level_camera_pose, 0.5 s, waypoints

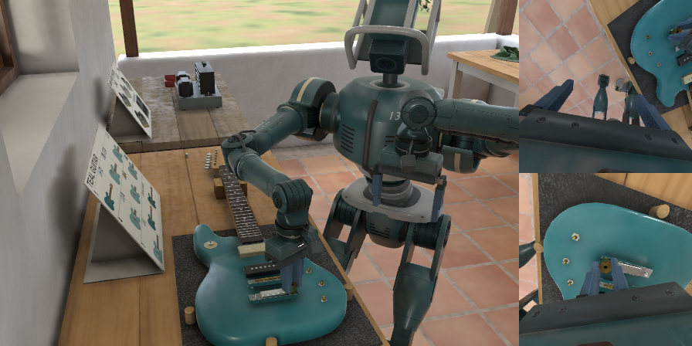R 59 664 876, 1 100 0, -75 0 -66, 20. L 288 500 906, 0 100 0, -84 0 55, 110. Base. Camera 745, -1 42 91, 100 2 0
R515666469501600500425500434020 L572625476500600500416500555110 B500500500

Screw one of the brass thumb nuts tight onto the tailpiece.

R514666469501600500425501434030
